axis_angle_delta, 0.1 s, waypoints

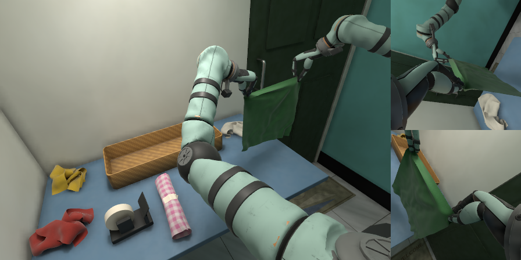R 625 -238 1071, 4 11 -99, 90 43 9, 0, tips 13 33 105, 18 42 105, 3 37 104. L 625 -11 1071, 33 -30 -90, 17 95 -26, 0, tips 12 -35 105, 19 -40 105, 5 -38 105. Base. Camera 98 397 1370, 77 -30 -56, -42 -91 -8

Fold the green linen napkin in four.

right position: 0.0 0.0 0.0; thumb: 0.2 2.4 -1.0; index: -0.2 -1.5 -0.8; middle: 0.1 -0.4 -0.2
left position: 0.0 0.0 0.0; rotation: 0.61 -0.07 0.79 0.1; thumb: 0.3 -2.2 -1.0; index: -0.3 1.3 -0.6; middle: -0.1 0.7 -0.4
base: 0.0 0.0 0.0
